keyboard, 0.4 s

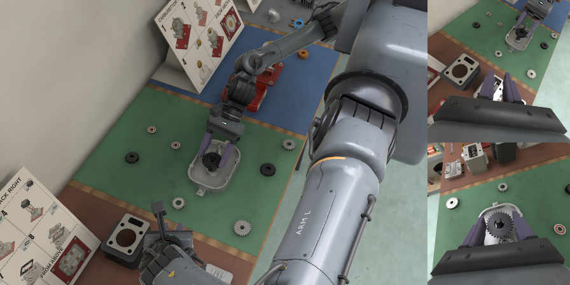R 11 993 729, -38 67 -63, -86 0 52, 58. L -79 886 447, -1 71 71, 100 0 1, 22. Base. Camera 1068, 1 78 62, 100 -1 0

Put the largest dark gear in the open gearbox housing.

R> f22 x10
